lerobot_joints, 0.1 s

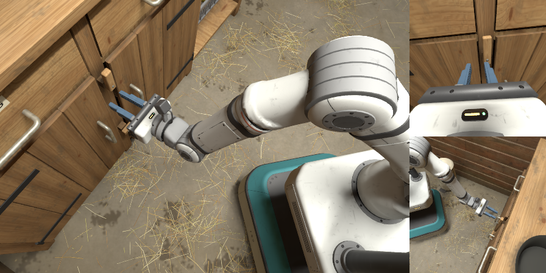R joints -67 51 109 24 -61 -8, 407 614 607, 69 70 -18, 71 -70 0, 30. Torso joints 188. Camera 63 556 1267, 31 -19 -93, -21 -97 13
{"j1.pos": -67.2, "j2.pos": 50.8, "j3.pos": 109.1, "j4.pos": 24.5, "j5.pos": -61.4, "j6.pos": -8.1, "grip.pos": 27, "t1.pos": 187.6}

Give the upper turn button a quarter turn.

{"j1.pos": -64.7, "j2.pos": 56.0, "j3.pos": 106.6, "j4.pos": 20.7, "j5.pos": -72.6, "j6.pos": -5.8, "grip.pos": 42, "t1.pos": 187.6}
